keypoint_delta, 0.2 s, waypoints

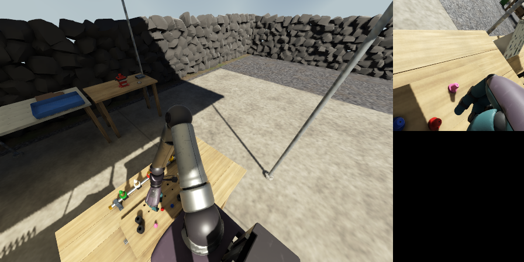R -215 826 270, 0 100 0, -19 0 -98, 16, tips 15 25 124, 15 69 125, 6 44 74, -10 40 66, -21 39 60. Base. Camera 886, 0 68 74, 100 0 0

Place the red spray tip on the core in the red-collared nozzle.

R509518493499501495502501504t500500500i500500500m500500500r500500500l499500499 B500500500
